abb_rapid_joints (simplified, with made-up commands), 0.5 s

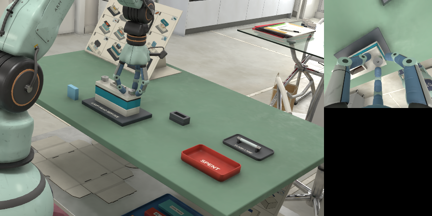R joints -15 24 100 -3 46 167, 466 131 81, 1 0 -100, -86 -50 -1, 38, tips 0 -27 147, 23 14 147, -23 13 147. Torso joints 230. Base. Camera -503 -867 629, 68 61 -40, 70 -71 10
MoveAbsJ [-15.2,24.3,99.9,-3.4,46.1,167.1], v10, fine, tool0;
g_MoveTo 38.0;
Set_thumb [0.0,-27.3,146.6];
Set_index [23.3,13.5,146.6];
Set_middle [-23.2,13.4,146.8];
Set_torso [229.7];
Set_base [0.0,0.0,0.0];

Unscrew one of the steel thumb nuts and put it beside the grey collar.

MoveAbsJ [-15.2,24.6,100.0,-3.4,45.7,167.1], v10, fine, tool0;
g_MoveTo 38.1;
Set_thumb [0.0,-27.4,146.6];
Set_index [23.0,13.7,146.6];
Set_middle [-23.6,13.8,146.7];
Set_base [0.0,-0.2,0.0];
